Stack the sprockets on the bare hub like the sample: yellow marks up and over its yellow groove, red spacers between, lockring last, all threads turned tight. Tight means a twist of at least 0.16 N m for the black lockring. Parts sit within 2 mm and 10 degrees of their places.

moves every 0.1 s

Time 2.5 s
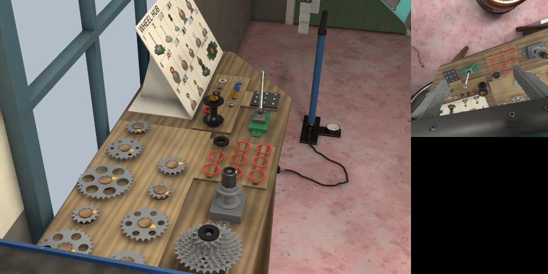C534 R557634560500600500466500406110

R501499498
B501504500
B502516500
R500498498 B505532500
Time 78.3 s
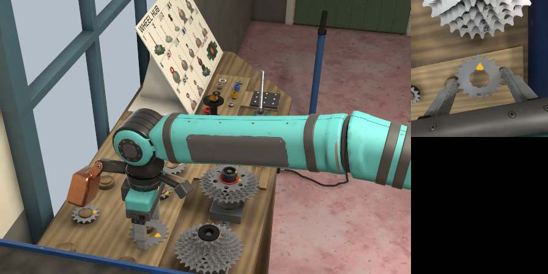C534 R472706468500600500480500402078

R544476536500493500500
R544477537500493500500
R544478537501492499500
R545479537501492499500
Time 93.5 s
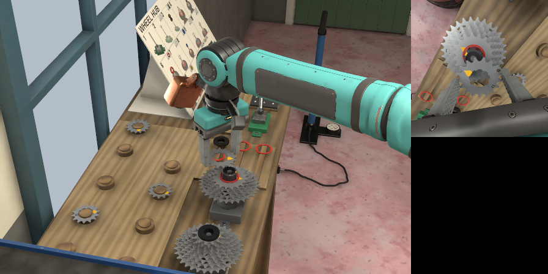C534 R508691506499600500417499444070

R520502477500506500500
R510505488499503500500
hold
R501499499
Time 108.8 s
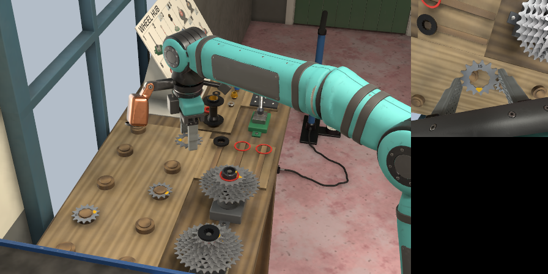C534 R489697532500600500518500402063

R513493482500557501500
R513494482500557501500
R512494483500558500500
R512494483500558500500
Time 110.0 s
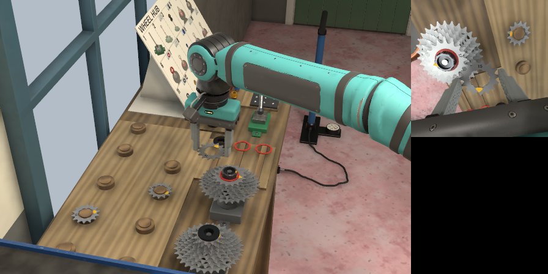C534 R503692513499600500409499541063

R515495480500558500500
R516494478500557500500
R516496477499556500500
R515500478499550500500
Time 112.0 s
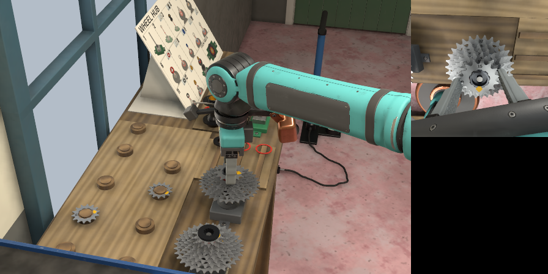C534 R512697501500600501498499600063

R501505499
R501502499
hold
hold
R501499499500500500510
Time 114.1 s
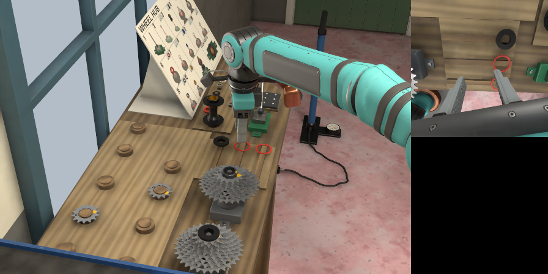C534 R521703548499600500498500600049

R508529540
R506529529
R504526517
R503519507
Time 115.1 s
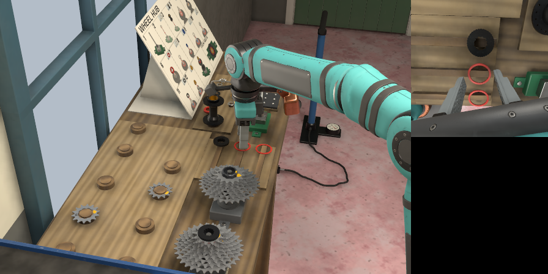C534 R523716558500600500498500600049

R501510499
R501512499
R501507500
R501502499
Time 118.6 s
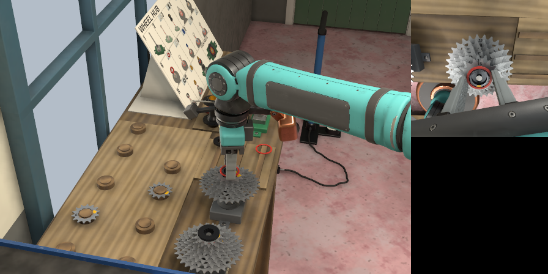C534 R512696501500600500498500600042

hold
hold
hold
R500499499500500500510
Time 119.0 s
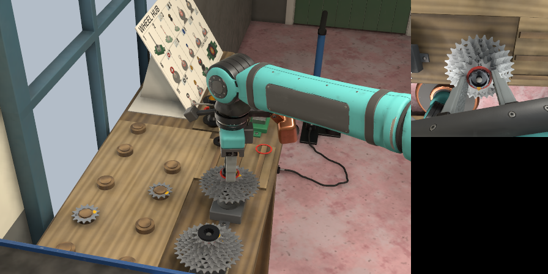C534 R512697502500600500498500600042

R500499499500500500508
R499498499500500500518
R493492498500498500500
R483487497500495500500
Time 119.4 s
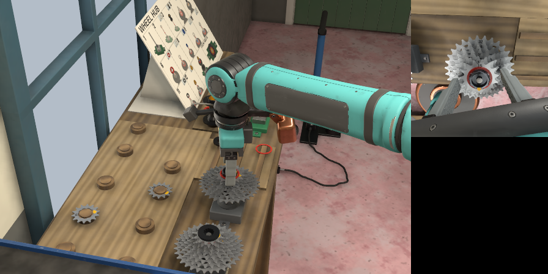C534 R511697501500600500497500600070

R465490495500489500500
R450499494500485500500
R440507493500480500500
R439510493500479501500
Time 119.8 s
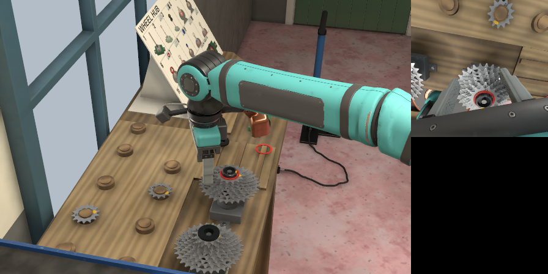C534 R495695500500600500480500598070

R442511493500477501500
R444511494500477501500
R445511494500477501500
R446512494500478501500
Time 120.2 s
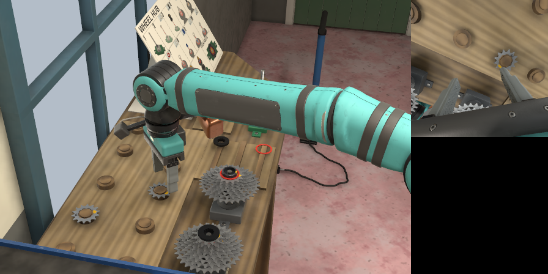C534 R474700498500600500453500588070

R446512493500478501500
R446513493500478500500
R444515493500477500500
R442517493500478500500
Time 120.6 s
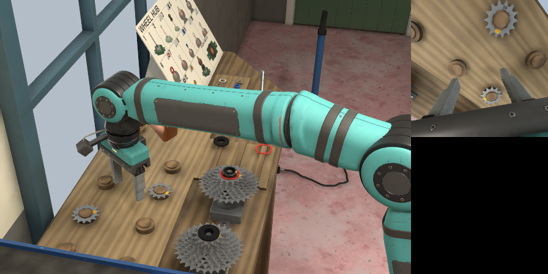C534 R454705496501600500430500572070

R444517494500480501500
R449517494500483501500
R462518495500487501500
R474518496500492501500
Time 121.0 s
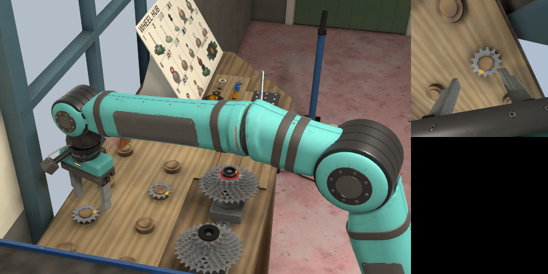C534 R435712494501600500416501554070

R487512499500496501500
hold
R500500499
hold
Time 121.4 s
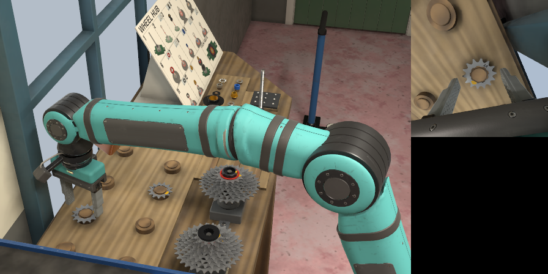C534 R432715494500600500414500551070

hold
R501505500
R501511501
R501512501
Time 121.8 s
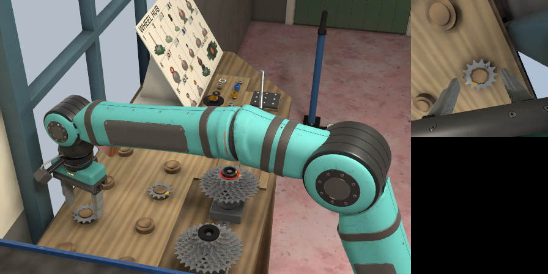C534 R432717494500600500414500551070

R501508500
hold
R501500499
hold
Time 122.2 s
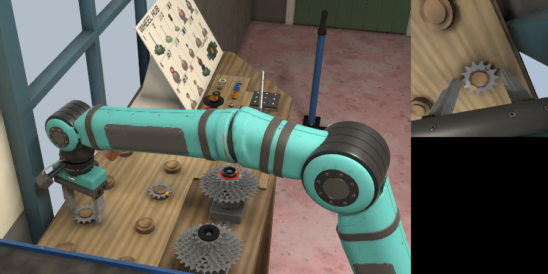C534 R432719494500600500414500551070

R500499499500500500478
hold
hold
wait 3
R501491500
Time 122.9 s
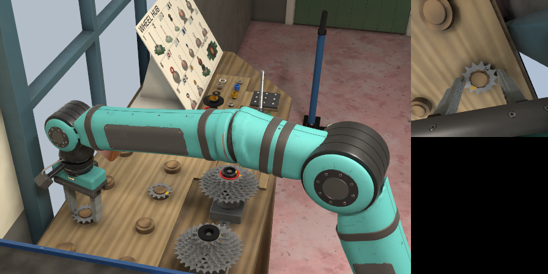C534 R432720494500600500414500551059

R504484500500501500500
R518475501500503500500
R535472502500505500500
R551471504500508500500
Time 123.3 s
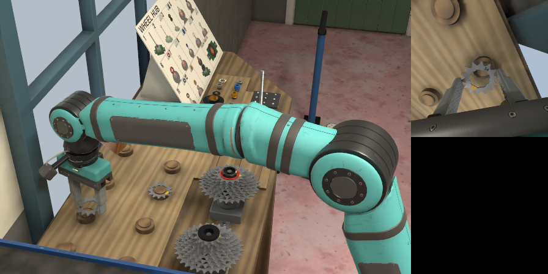C534 R437713494500600500415500553059

R559472505500509500500
R562475506500511500500
R563477506500511500500
R564478506500512499500
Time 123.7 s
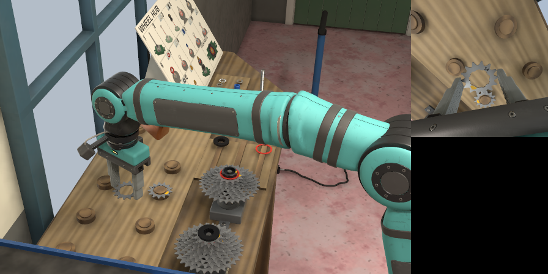C534 R459704496499600499423500564059

R564478505500512499500
R564479505501513499500
R564479505501513499500
R564480506500512500500
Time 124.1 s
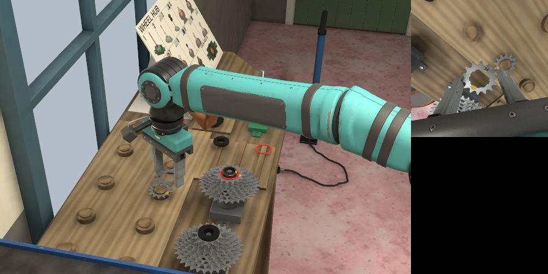C534 R482697498499600500434500575059

R564481505500511500500
R561484505500510500500
R556488504500508499500
R544495503500506499500
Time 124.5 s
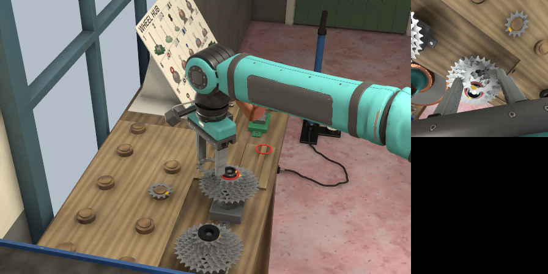C534 R504691500499600500445500583059

R531502502500504499500
R517504501
hold
hold
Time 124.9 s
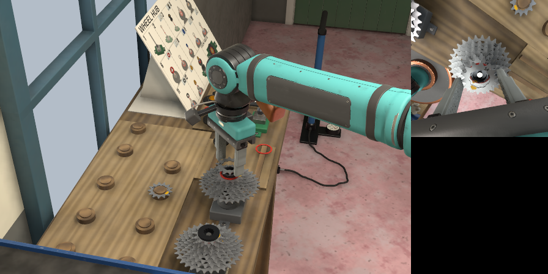C534 R512692501499600499448500585059

hold
R501504499
R501509499
R501511499
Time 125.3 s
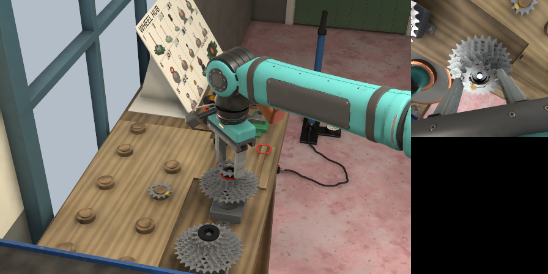C534 R512694501500600499448500585059

R501509499
R501505499
R501503500
R500501499
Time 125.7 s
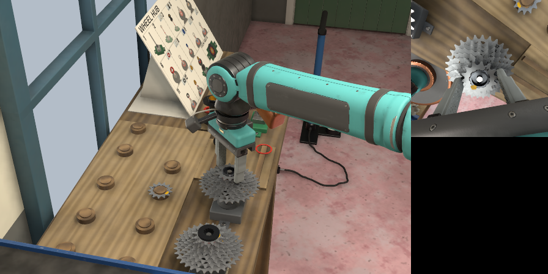C534 R512697501499600499448500585059

hold
hold
R501499499
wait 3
R501499499501500501510
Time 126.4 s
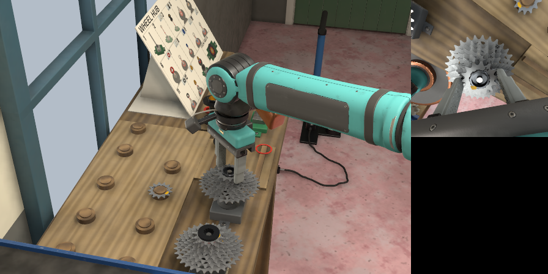C534 R512697501500600499448500585059

R501499499501500501508
hold
hold
R502493502
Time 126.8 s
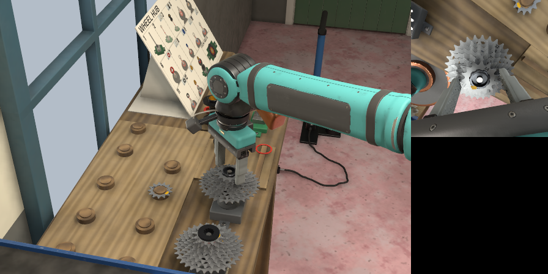C534 R512697501499600500448499585067

R504482507
R510479520500500500482
R517488537
R524503550
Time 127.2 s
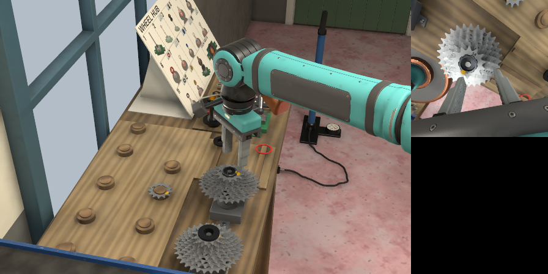C534 R516692510499600500448499585049

R527513557500500499500
R527519557
R527522556
R526524555
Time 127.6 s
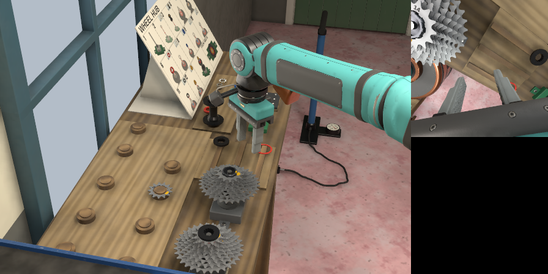C534 R525699531499600499447500585049

R526526554
R524527552
R523528548
R519527539
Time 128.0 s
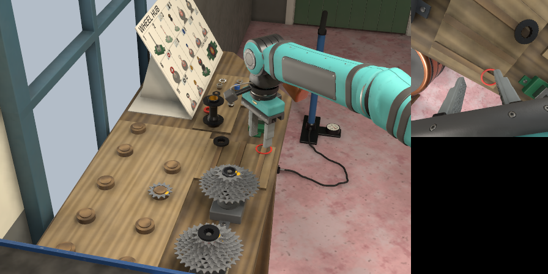C534 R534709550499600499447500585049

R514526527
R508519514
R503510505
hold
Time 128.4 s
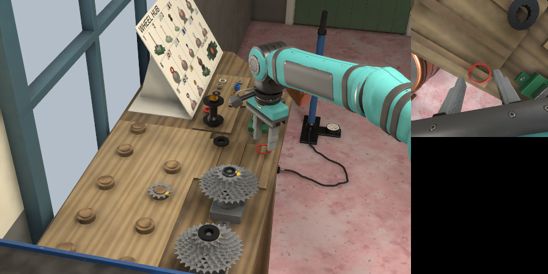C534 R536716555499600500447500585049

hold
hold
R501505499
R501511499
R501512499
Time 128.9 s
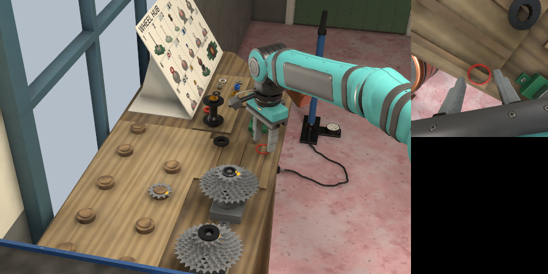C534 R536718555500600500447500585049

R500508499
hold
hold
hold
R501498499500501500481
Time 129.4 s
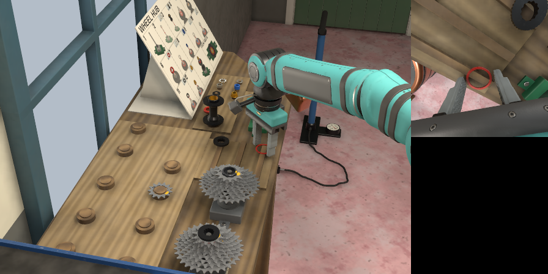C534 R536720555500600500447500585049

hold
hold
hold
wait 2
R498488494500497500500
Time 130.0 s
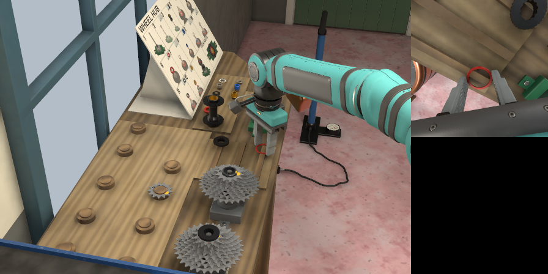C534 R536720555500600500448500586042

R495477487500493500500
R490469475501487500500
R486470465500483500500
R483473460500480500500
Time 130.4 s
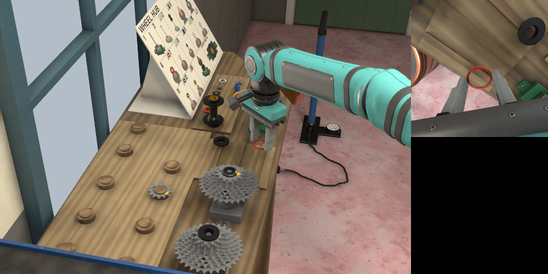C534 R533711548500600501437500578042

R483476460500478500500
R484478463500478500500
R485480464500478500500
R485480465499478500500
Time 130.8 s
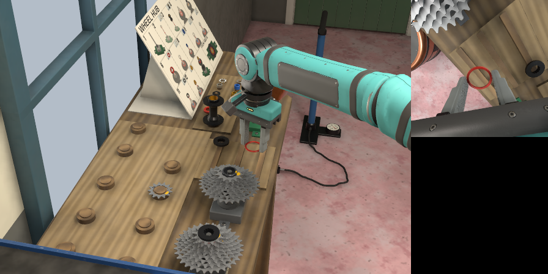C534 R528704536500600501420500561042

R485481465499478500500
R485481464499478501500
R484481463500479501500
R484482462500479501500
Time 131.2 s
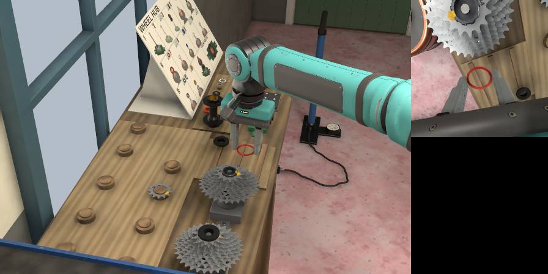C534 R521697522500600500406500533042

R483482461500479500500
R483483459500479500500
R483485459500480500500
R486492465500485500500
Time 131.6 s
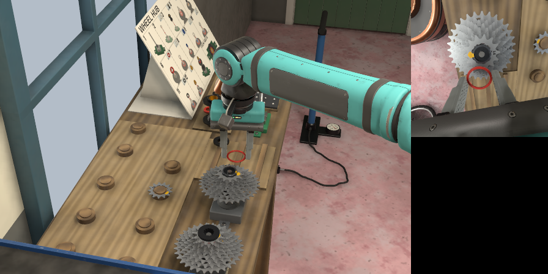C534 R515691508500600501400500507042

R489499474499490501500
R494503485499495501500
hold
hold
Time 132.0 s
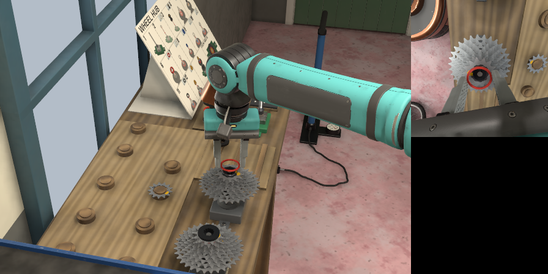C534 R512692501500600500400500498042

hold
R500503500
R500507500
R500507500
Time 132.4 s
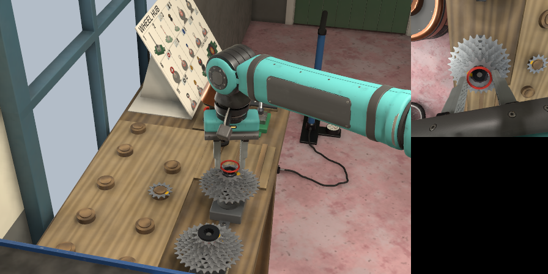C534 R512693501500600500400500498042

hold
R501500499
hold
hold
R501500499499500500500
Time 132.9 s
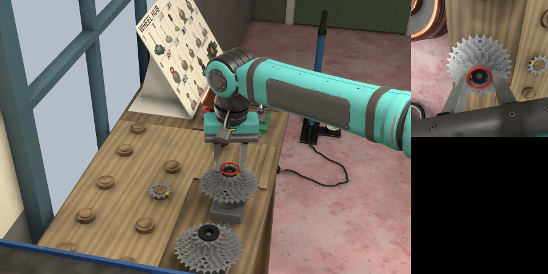C534 R512694502500600500400500498042

R501501499
R501504499
R501506499
hold
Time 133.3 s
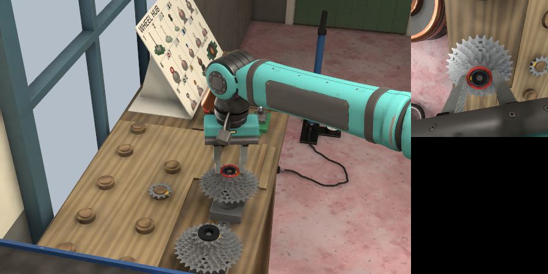C534 R512696501500600499400500498042

hold
hold
R500499499500500500510
R500499499500500500508
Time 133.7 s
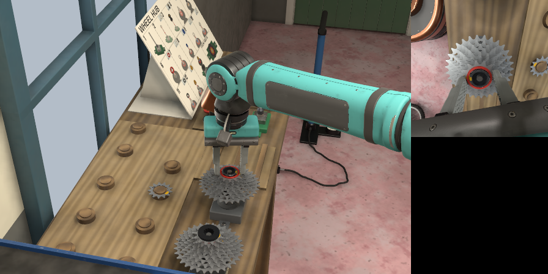C534 R512696501500600499400500498052

hold
hold
R500497500500499500516
R493491502500495500500
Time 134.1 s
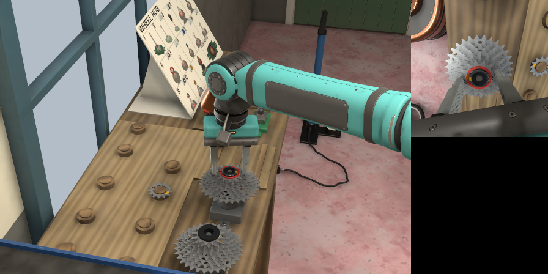C534 R512696502500600499400500497064

R483485504500489500500
R471487507500481500500
R464493510501476500500
R462500511501473500500
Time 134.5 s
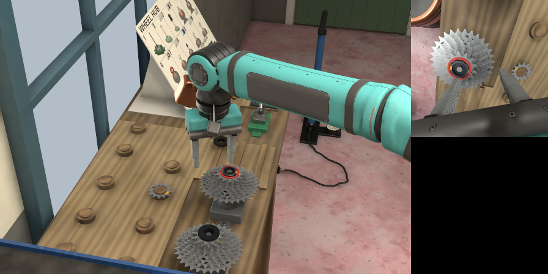C534 R501692505500600499404500474066

R463504511500472500500
R465506510500471500500
R467508510500471501500
R468511508500472501500
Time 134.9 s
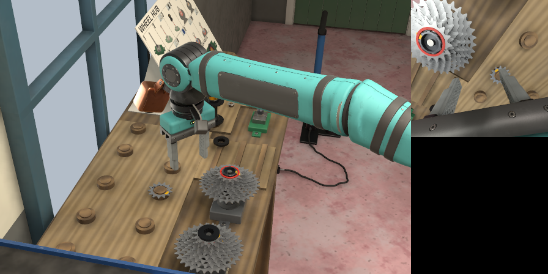C534 R488695509501600500419500441066

R469514508500472501500
R470518508500472500500
R472521508500472501500
R475527507500472501500
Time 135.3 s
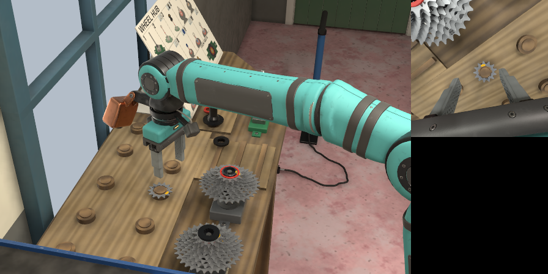C534 R477702512501600500445500416066

R479533505500473501500
R486534503500478500500
R493531501500485500500
R499518500500492501500
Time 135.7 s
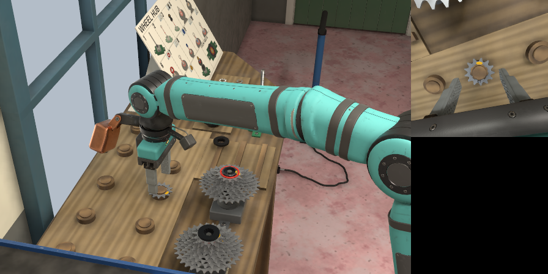C534 R472714513501600500469500405066

R501508499
hold
hold
hold
R500505499
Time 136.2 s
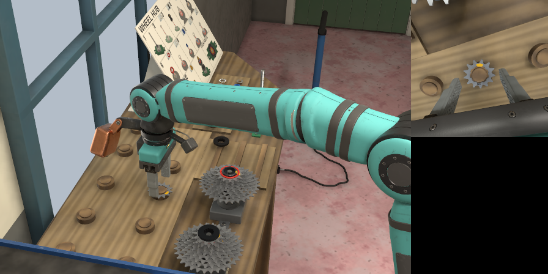C534 R472715513500600499470499405066

R500511499
R500512499
R500507499
hold
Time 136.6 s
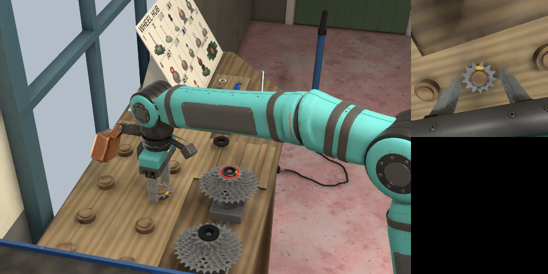C534 R472719513500600499470499405066

hold
hold
R501499499500500500478
hold
hold
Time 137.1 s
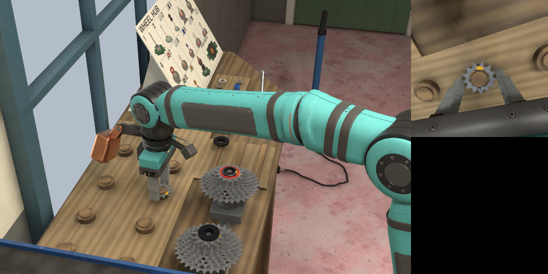C534 R472720513500600499470499405055

hold
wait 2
R500492499
R502485499
R510474496501498500500
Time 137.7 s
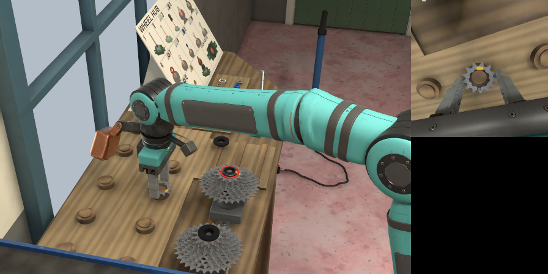C534 R472717513500600499470499405055

R520466493501495500500
R531461489500492500500
R539459488500490500500
R544461486499489500500
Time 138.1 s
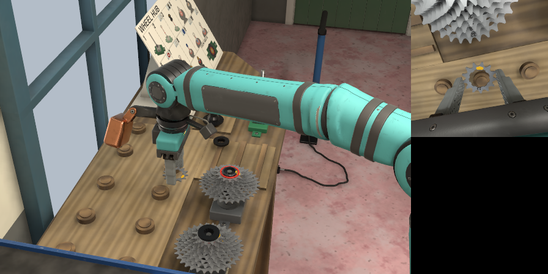C534 R483703510500600500480500402055

R546462485500488500500
R548465485500488499500
R549468485500488499500
R547474485500489499500
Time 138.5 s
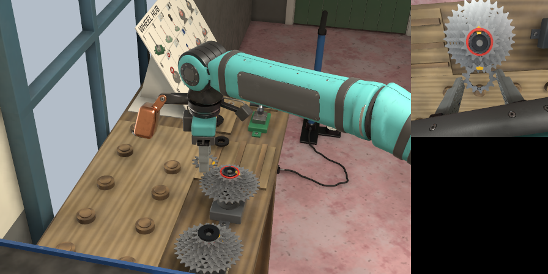C534 R501691505500600500495500400055

R544483486499491500500
R532498489499494500500
R520509493500497500500
R509511497500498499500
